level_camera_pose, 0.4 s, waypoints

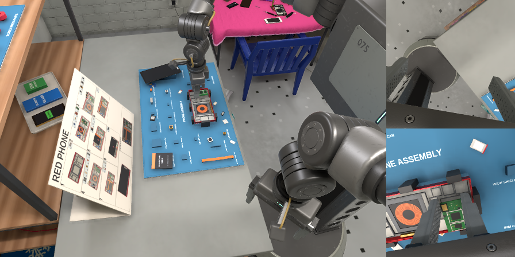R 14 783 765, 0 100 0, -16 0 99, 28. L 178 592 206, 0 100 0, -76 0 65, 110. Base. Camera 836, 0 80 60, 100 0 0
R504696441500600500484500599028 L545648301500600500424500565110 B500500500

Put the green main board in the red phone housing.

R504698441500600500485500599021 L545648302
